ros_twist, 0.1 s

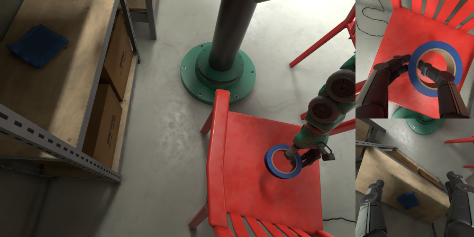R 533 0 911, 0 0 -100, -30 95 0, 126, tips 0 -75 146, 12 74 147, -12 74 147. L 144 756 563, 9 40 -91, 98 -22 0, 10, tips 0 11 145, 12 -14 147, -12 -19 144. Camera 567 764 1226, -13 -38 -91, -95 31 1

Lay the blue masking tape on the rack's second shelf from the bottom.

right_twist: {linear: {x: 0.000, y: 0.000, z: 0.000}, angular: {x: 0.00, y: 0.00, z: 0.00}}
right_gripper: {position: 0.126}
right_thumb: {thumb_x: 0.000, thumb_y: 0.000, thumb_z: 0.000}
right_index: {index_x: 0.000, index_y: 0.000, index_z: 0.000}
right_middle: {middle_x: 0.000, middle_y: 0.000, middle_z: 0.000}
left_twist: {linear: {x: 0.039, y: 0.005, z: 0.283}, angular: {x: -0.11, y: 0.03, z: 0.04}}
left_gripper: {position: 0.000}
left_thumb: {thumb_x: 0.000, thumb_y: -0.021, thumb_z: 0.010}
left_index: {index_x: 0.000, index_y: 0.020, index_z: 0.000}
left_middle: {middle_x: 0.000, middle_y: 0.021, middle_z: 0.004}
